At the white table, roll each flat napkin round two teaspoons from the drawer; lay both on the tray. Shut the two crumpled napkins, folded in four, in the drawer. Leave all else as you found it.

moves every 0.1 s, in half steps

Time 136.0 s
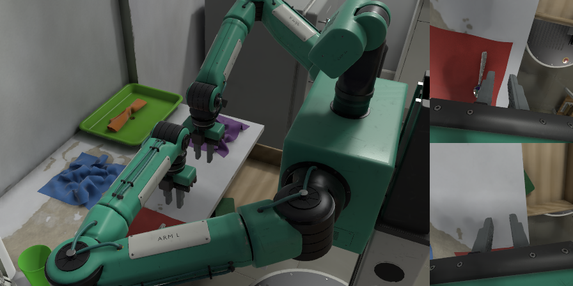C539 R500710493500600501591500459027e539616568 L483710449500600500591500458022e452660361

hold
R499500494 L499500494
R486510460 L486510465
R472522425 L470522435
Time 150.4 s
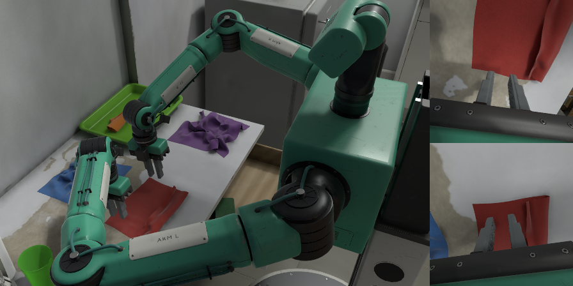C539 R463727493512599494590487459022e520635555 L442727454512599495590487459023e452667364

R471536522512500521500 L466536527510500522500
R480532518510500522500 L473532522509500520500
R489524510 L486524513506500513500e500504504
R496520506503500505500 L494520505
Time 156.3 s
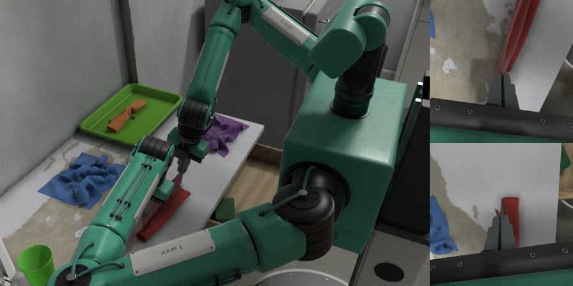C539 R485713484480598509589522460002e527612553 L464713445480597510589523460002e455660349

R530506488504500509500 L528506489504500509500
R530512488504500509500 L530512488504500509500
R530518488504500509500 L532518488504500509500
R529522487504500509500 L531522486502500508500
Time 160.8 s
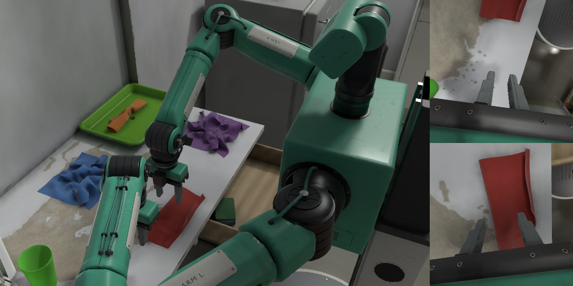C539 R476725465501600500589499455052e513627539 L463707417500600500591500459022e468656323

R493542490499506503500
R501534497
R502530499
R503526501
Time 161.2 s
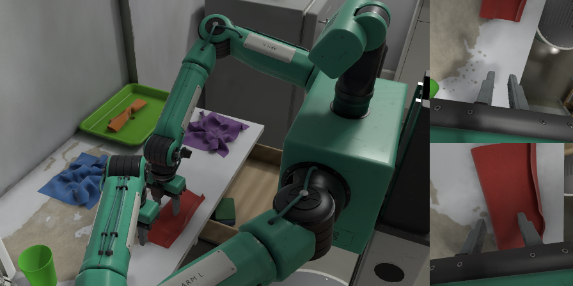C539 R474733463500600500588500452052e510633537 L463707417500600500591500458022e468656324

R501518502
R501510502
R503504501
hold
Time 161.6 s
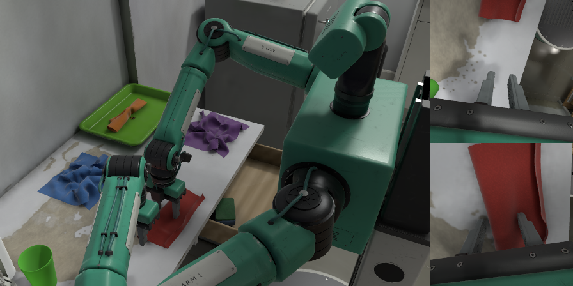C539 R474736464500600500588500452052e510634537 L463707417500600500591500459022e468656324

hold
hold
R503498501500500500497
hold
R502498499500500500497
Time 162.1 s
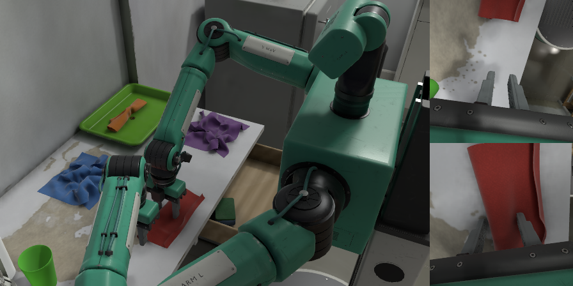C539 R474736464500600500588500452049e510634537 L463707417500600500591500459022e468656324

hold
R503498501500500500496
hold
R503498501500500500497
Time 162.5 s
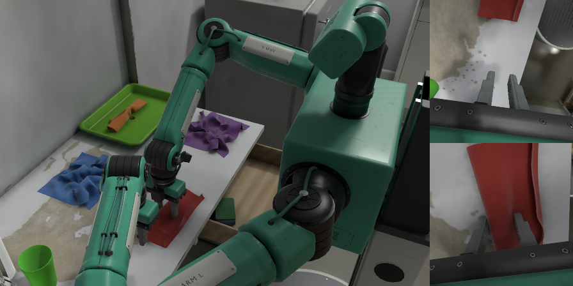C539 R474736464500600500588500452042e510634537 L463707417500600500591500459022e468656324

hold
R502498499500500500497
hold
R503500501500500500497
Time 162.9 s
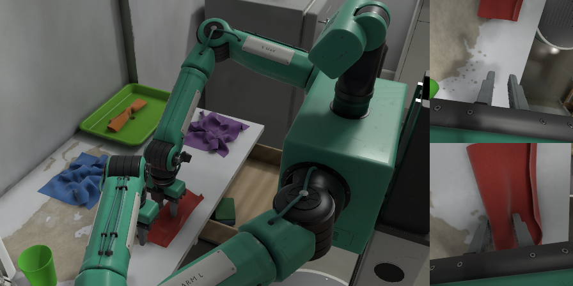C539 R474736463501600500588500452036e510634536 L463707417500600500591500459022e468656324

hold
R501498502501500502497
hold
R503498501
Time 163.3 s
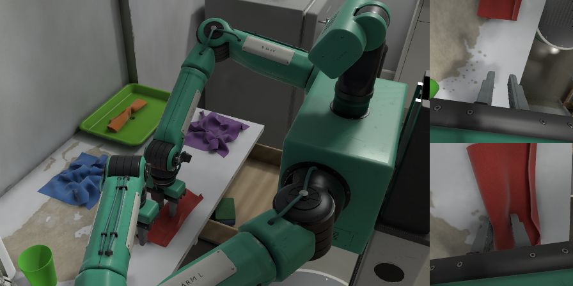C539 R474736464500600500588500452030e510634536 L463707417500600500591500459022e468656324

hold
R503498501498500501497
hold
R503498501500500500497
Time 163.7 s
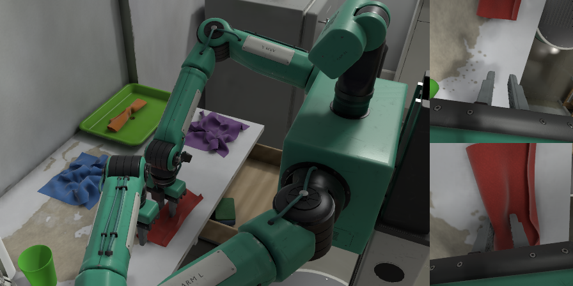C539 R474736464500600500588500452027e510634537 L463707417500600500591500459022e468656324

hold
R502498499500500500497
hold
hold
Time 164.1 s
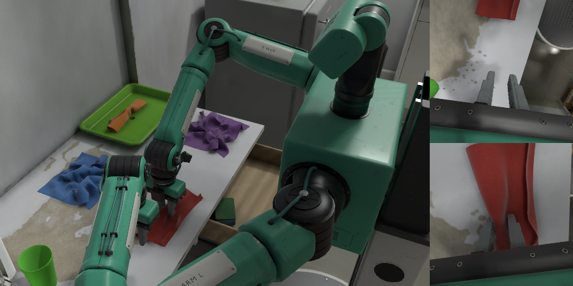C539 R474736463500600500588500452021e510634536 L463707417500600500591500459022e468656324

hold
R503500501500500500497
hold
R503498501500500500497
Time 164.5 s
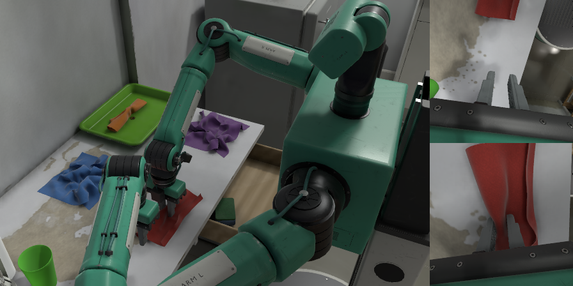C539 R474736463500600500588500452018e510635536 L463707417500600500591500459022e468656324

hold
R503498501500500500497
hold
R501498502500500500497
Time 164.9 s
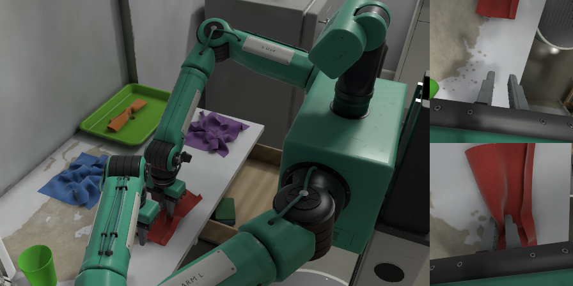C539 R474736464500600500588500452012e510634536 L463707417500600500591500459022e468656324

hold
R503498501500500500497
hold
hold
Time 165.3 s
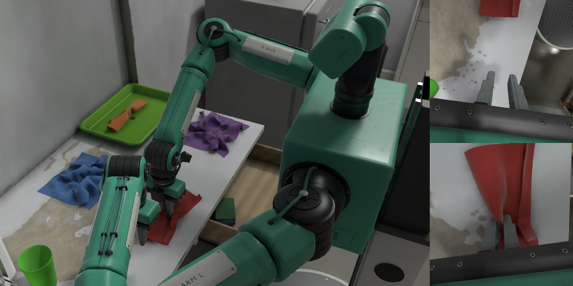C539 R474736464500600500588500452008e510635536 L463707417500600500591500459022e468656324

hold
hold
hold
hold
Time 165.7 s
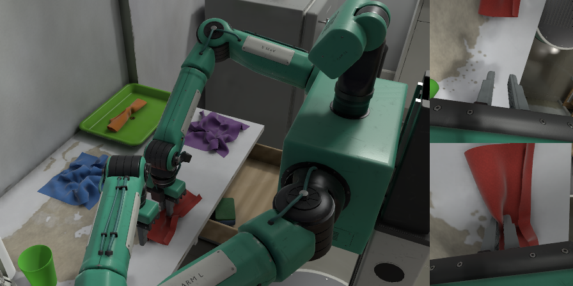C539 R474736464500600500588500452008e510634536 L463707417500600500591500459022e468656324

hold
hold
hold
hold
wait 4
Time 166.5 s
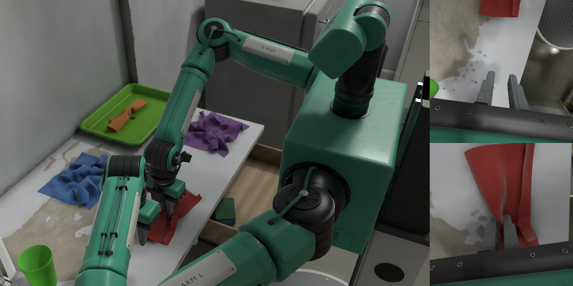C539 R474736464500600500588500452008e510634536 L463707417500600500591500459022e468656324

hold
hold
hold
hold
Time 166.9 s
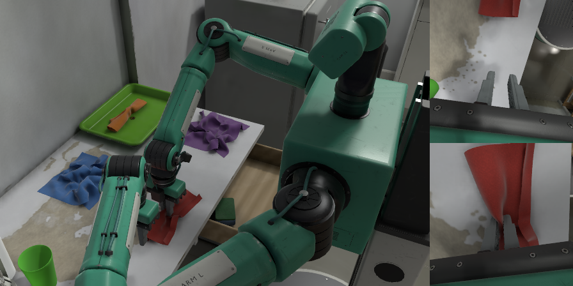C539 R474736464500600500588500452008e510634536 L463707417500600500591500459022e468656324

hold
hold
hold
hold
hold
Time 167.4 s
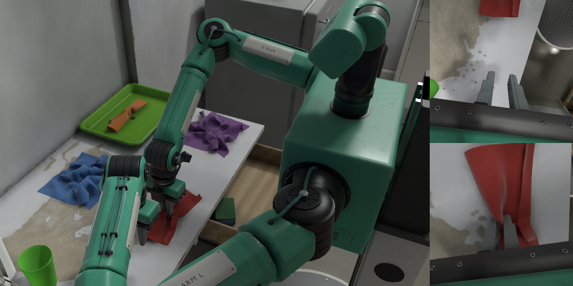C539 R474736464500600500588500452008e510634536 L463707417500600500591500459022e468656324

hold
hold
hold
hold
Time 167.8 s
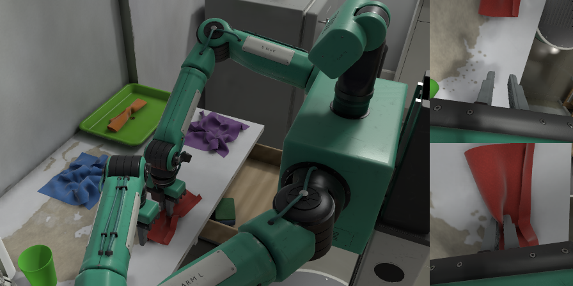C539 R474736464500600500588500452008e510634536 L463707417500600500591500459022e468656324

hold
R499486503502496504500
R497474503503494507500
R494468505504494509500
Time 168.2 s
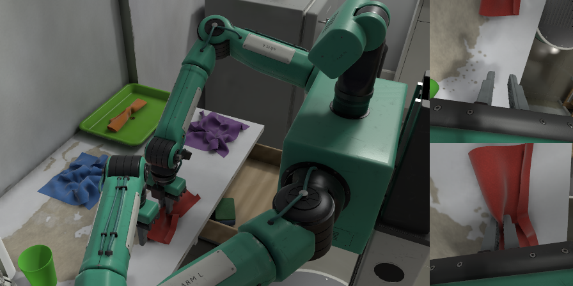C539 R474733464497600502589503455008e510632537 L463707417500600500591500459022e468656324

R493470508504494509500e505470496
R491470509504494509500
R491472509505494511500
R487472510508496516500
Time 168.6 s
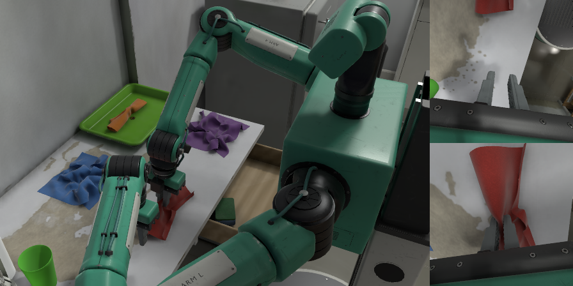C539 R471727466490599505590511459008e511626536 L463707417500600500591500459022e468656324

R482472513510498522500
R478472515512500525500
R473472519513500527500
R473476522513500527500
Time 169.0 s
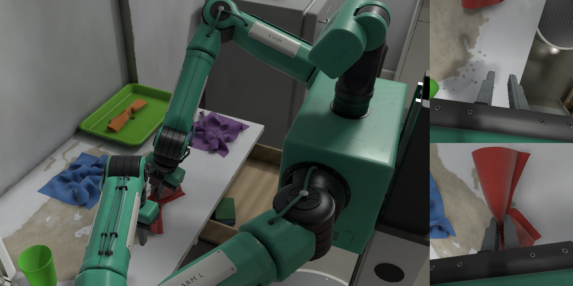C539 R466722469471595513587531461008e513618533 L463707417500600500591500459022e468656324

R473476522512500525500
R473480522512500525500
R473486522513500527500
R473490522515500528500
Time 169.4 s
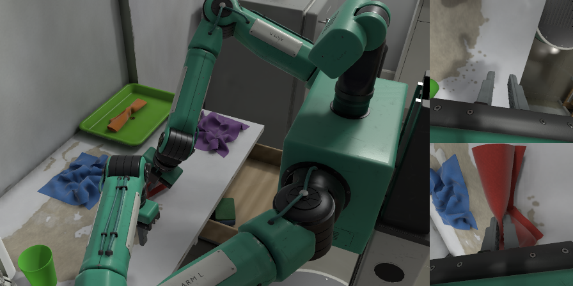C539 R459719473454586520579550464008e513614531 L463707417500600500591500459022e468656324

R473492522515500528500
R471494522514500531500e490500474
R469494523514500531500
R469494523514500531500
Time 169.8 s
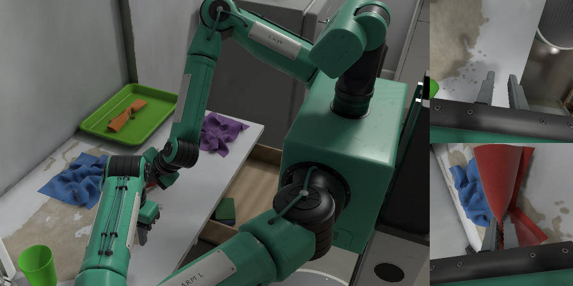C539 R452718478437572529566569471008e512614526 L463707417500600500591500459022e468656324

R471494522514500531500
R474494521514500531500
R477494517514500531500
R484496512514500531500e483538486
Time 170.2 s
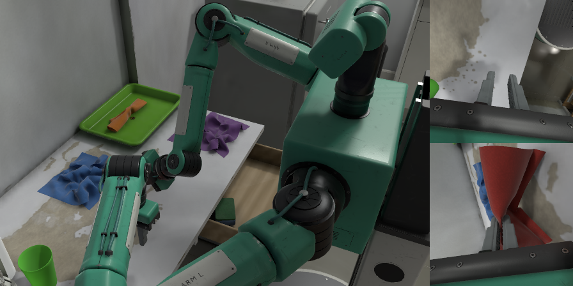C539 R447717481424556534551583477006e509617522 L463707417500600500591500459022e468656324

R491498509513500529500e482548495
R496504506508500518500e487540501
R501512502
R503520501501500502500
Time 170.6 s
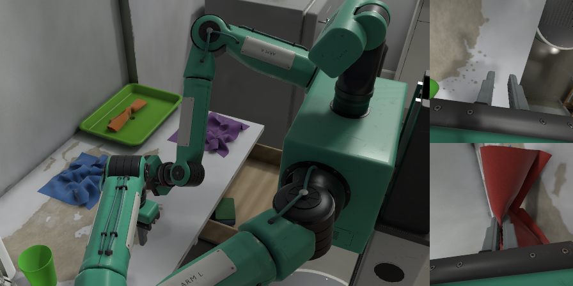C539 R445719482418543537539590483006e506625521 L463707417500600500591500459022e468655324

R503522501
R503516501
hold
hold
hold
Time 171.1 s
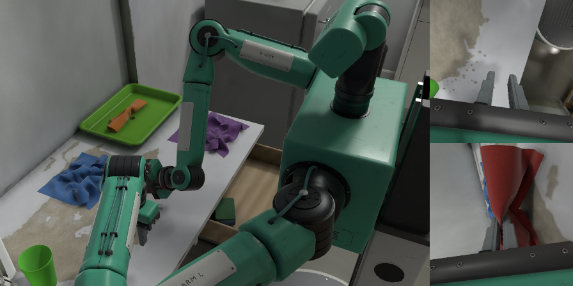C539 R445722482417542537539591483006e505628520 L463707417500600500591500459022e468655324

hold
R508502498
R515506495
R518508492499500498500
R518506492
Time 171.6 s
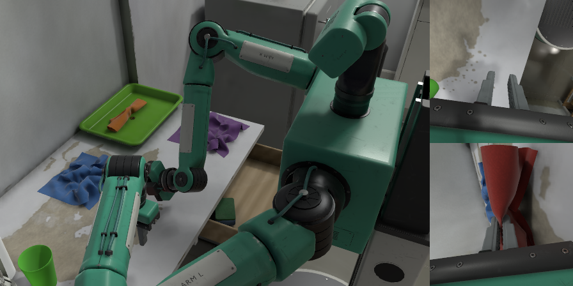C539 R447723481418543537539590483006e505629520 L463707417500600500591500459022e468655324

R517506494
R519508493499500498500
R519510493497500495500
R521510493494500492500
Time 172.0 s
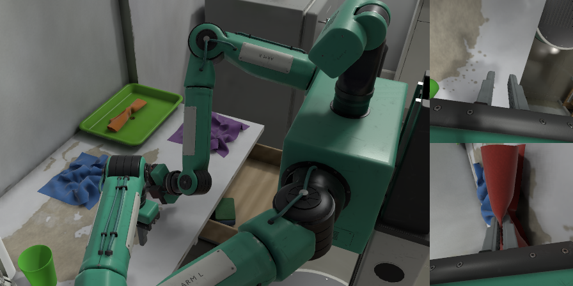C539 R451725480419545537541589482006e505630520 L463707417500600500591500459022e468655324

R521510493493500490500
R521510493495500489500
R518510492494500487500
R518508492494500487500
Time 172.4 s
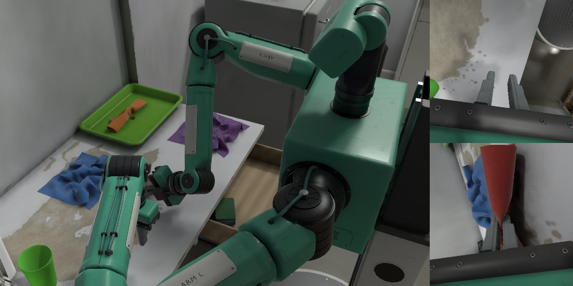C539 R455728478423553535549585478006e505630522 L463707417500600500591500459022e468655324

R519508493492500482500e506494513
R519508493488500479500e508488518
R519508493486500475500
R518508492488500475500
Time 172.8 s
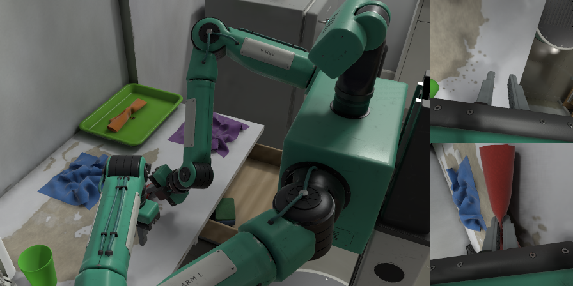C539 R458730476432566530561575473006e507628525 L463707417500600500591500459022e468655324

R515508495487500473500
R514506496486500474500
R511506499487500471500
R510506498486500469500
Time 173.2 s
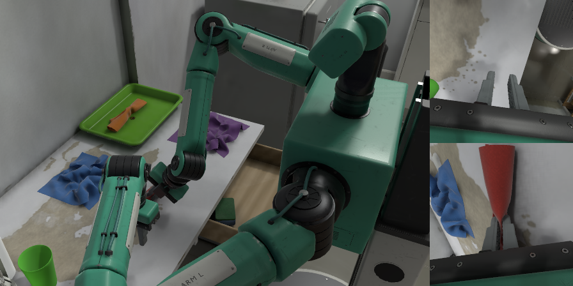C539 R461732475447581524574558467006e509627531 L463707417500600500591500459022e468655324

R510506498485500467500e510498522
R509506496483500468500e508500518
R509504496483500468500e508510523
R510504498485500467500
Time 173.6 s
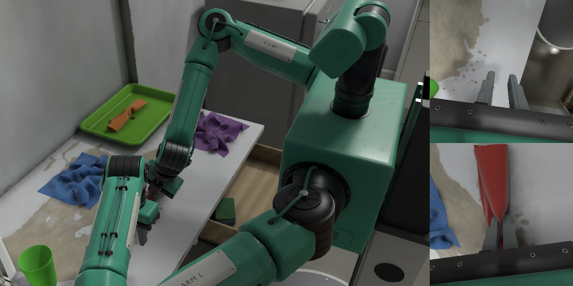C539 R462733475465592516584539462006e511627536 L463707417500600500591500459022e468656324

R510504498485500467500
R510504498484500470500
R507500497489500481500
hold
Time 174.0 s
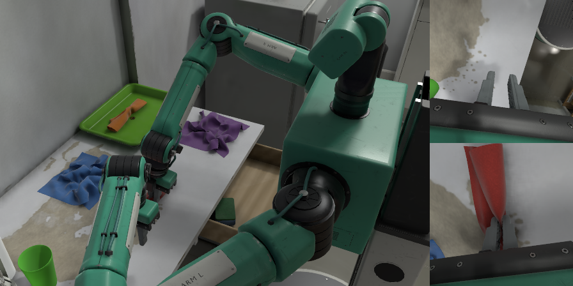C539 R464734474487599505590514459006e512632540 L463707417500600500591500459022e468656323

R503498501
hold
hold
hold
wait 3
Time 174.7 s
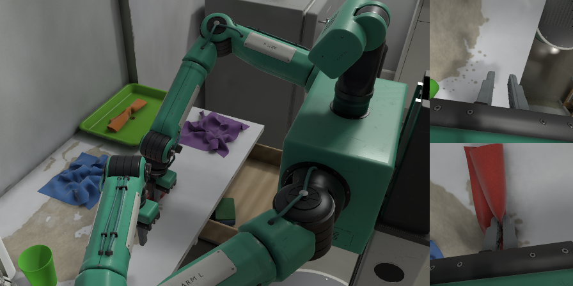C539 R464734474488599505590514459006e512632540 L463707417500600500591500459022e468656323

R501500502497500493500
R501502502493500485500
R501504502492500484500
R502504499492500484524
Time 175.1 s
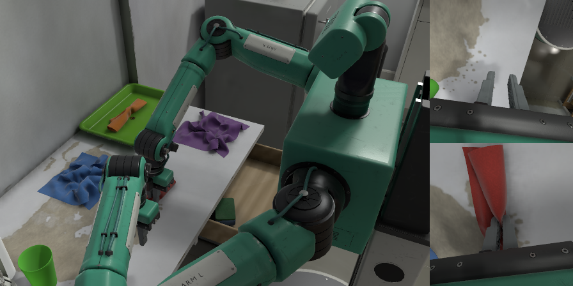C539 R463735474494600503591506459006e512635541 L463707417500600500591500459022e468656324

R498502501
R495498504497500497536
R495494504
R494492505500500500523
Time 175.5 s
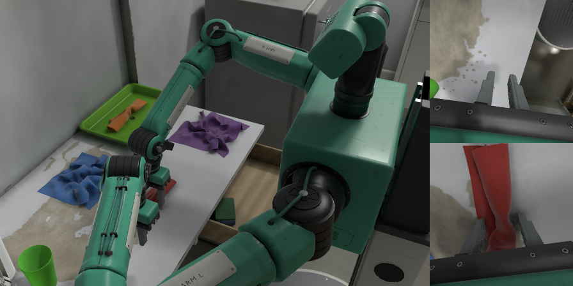C539 R462735475500600499591500459052e512637542 L463707417500600500591500459022e468656323

R492494506
R492494506
hold
hold
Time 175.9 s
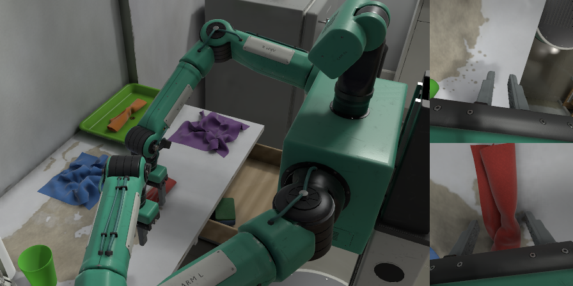C539 R460734475500600500591500459074e512637542 L463707417500600500591500459022e468656323

hold
R503504503500504500500
R505510506500508500497
R507512510500510500500
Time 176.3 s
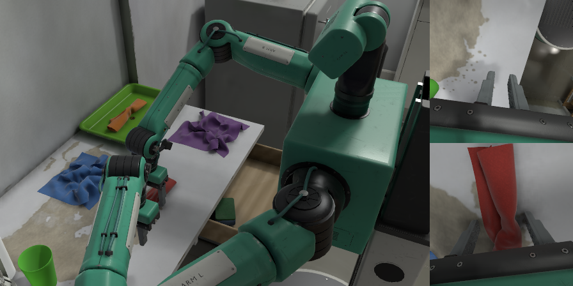C539 R461736476501600500590499456071e512638542 L463707417500600500591500459022e468656323

R509510509501510502500
R507506506
R503502503500502500500
Re498498496
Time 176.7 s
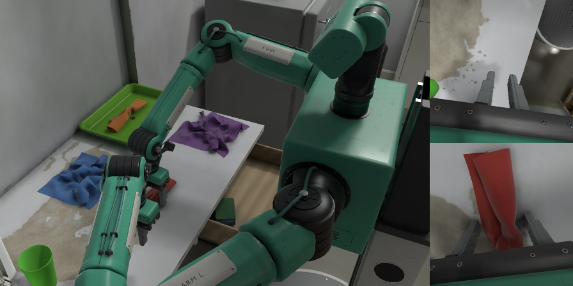C539 R462737477500600500588500453071e512638543 L463707417500600500591500459022e468656323

hold
hold
hold
R502498499500500500497
R504498498
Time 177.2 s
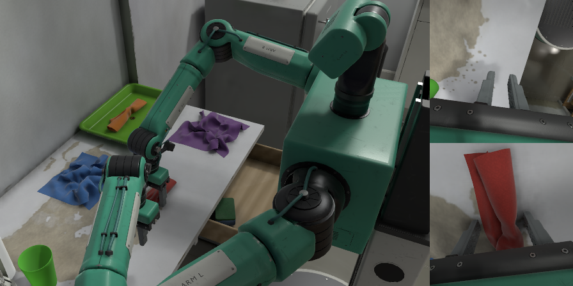C539 R461737477500600500588500453068e512638542 L463707417500600500591500459022e468656323

R505498497500500500497
R506498499
R506498499498500501497
R506498499
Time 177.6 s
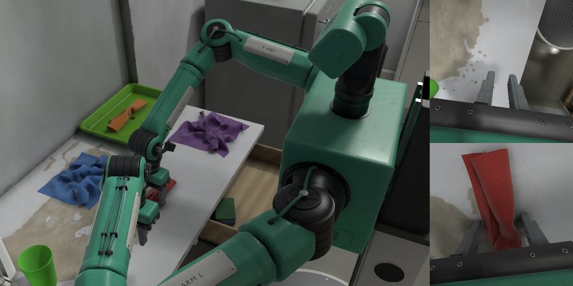C539 R462737477500600500588500452062e512637542 L463707417500600500591500459022e468656323

R506498499500500500497
R506498499
R504498500500500500497
hold
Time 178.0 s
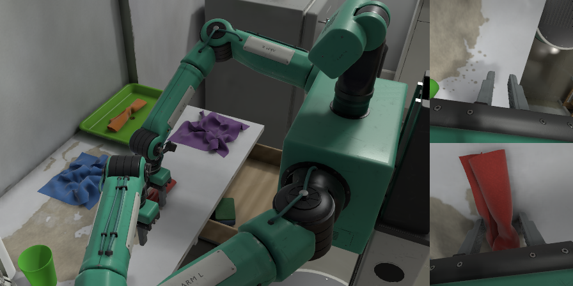C539 R463737476500600500588500453056e512637542 L463707417500600500591500458022e468656323

R503498501500500500497
hold
R502498499500500500497
hold
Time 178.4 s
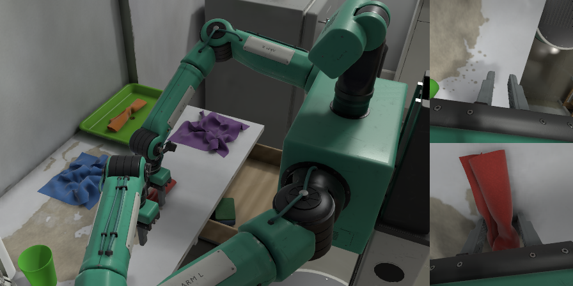C539 R463737476500600500588500452050e512637542 L463707417500600500591500459022e468656323

R503498501500500500497
hold
R503498501501500502497
hold
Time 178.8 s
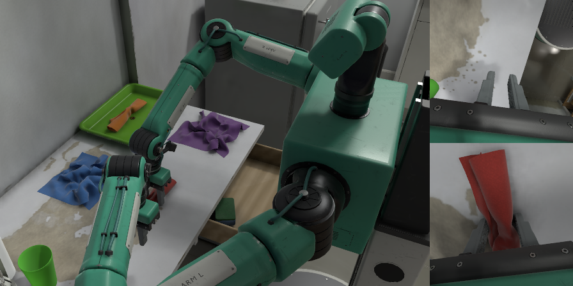C539 R463737476500600500588500452044e512637542 L463707417500600500591500459022e468656323

R503498501500500500497
hold
R503498501500500500497
hold
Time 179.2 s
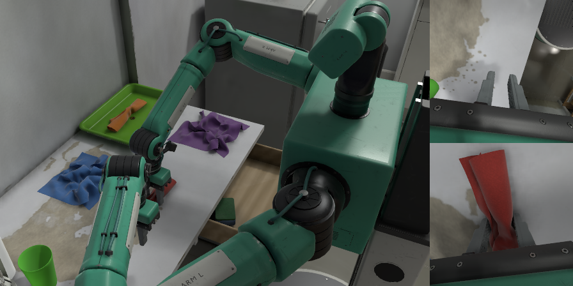C539 R463737476500600500588500453038e512637542 L463707417500600500591500459022e468656323

R502498499498500501497
hold
R503498501500500500497
hold
